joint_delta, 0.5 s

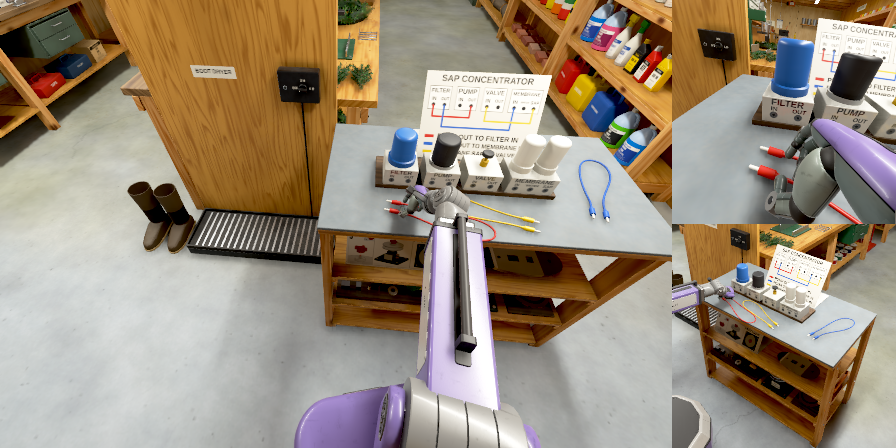R joints 24 85 6 29 -46 2, 644 -153 897, 24 44 -86, 88 -48 0, 10, tips 17 27 104, 18 68 105, 6 36 87, -9 31 78, -19 32 70. Torso joints 607. Base. Camera 32 158 1583, 64 -11 -76, -16 -99 0

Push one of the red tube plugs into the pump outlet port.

R491492498496511505500t500500500i500500500m500499500r500500500l501500500 B500500500
